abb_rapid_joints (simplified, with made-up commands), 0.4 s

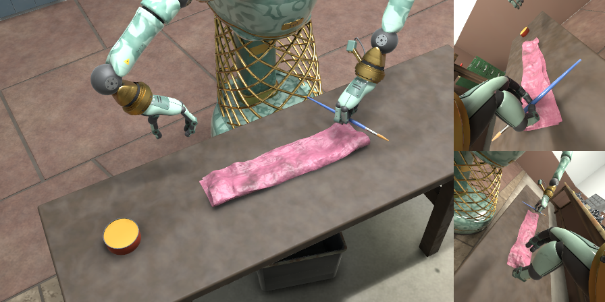R joints 130 28 -54 71 -129 92 30, 322 -396 613, 1 -1 -100, 26 97 0, 46, tips 13 10 105, 18 68 105, 3 68 105. L joints 117 7 32 101 35 -2 -97, 387 -7 507, -1 1 -100, -39 92 1, 0, tips 15 -30 90, 16 -45 92, 5 -38 54. Torso joints 326. Camera 1089 -563 1432, -61 23 -76, 42 90 -7
T_ROB_R: MoveAbsJ [129.5,28.2,-53.7,71.2,-129.2,92.4,29.6], v10, fine, tool0;
T_ROB_R: g_MoveTo 46.3;
T_ROB_R: Set_thumb [13.2,9.6,104.9];
T_ROB_R: Set_index [17.9,68.4,105.3];
T_ROB_R: Set_middle [3.2,68.5,105.1];
T_ROB_L: MoveAbsJ [116.6,6.9,31.9,101.3,35.0,-1.6,-97.5], v10, fine, tool0;
T_ROB_L: g_MoveTo 0.0;
T_ROB_L: Set_thumb [14.6,-29.8,90.4];
T_ROB_L: Set_index [15.7,-45.4,91.6];
T_ROB_L: Set_middle [5.1,-37.5,54.0];
Set_torso [325.8];

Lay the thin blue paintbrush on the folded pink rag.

T_ROB_R: MoveAbsJ [129.8,28.1,-53.9,71.2,-129.3,92.5,29.7], v10, fine, tool0;
T_ROB_R: g_MoveTo 46.1;
T_ROB_R: Set_thumb [13.1,9.9,104.9];
T_ROB_R: Set_index [17.8,68.6,105.3];
T_ROB_R: Set_middle [3.3,68.6,105.1];
T_ROB_L: MoveAbsJ [112.9,-4.8,44.0,99.5,50.9,28.7,-82.3], v200, fine, tool0;
T_ROB_L: Set_thumb [15.3,-33.3,89.2];
T_ROB_L: Set_index [16.8,-42.2,89.9];
T_ROB_L: Set_middle [5.1,-37.6,53.9];
Set_torso [324.7];
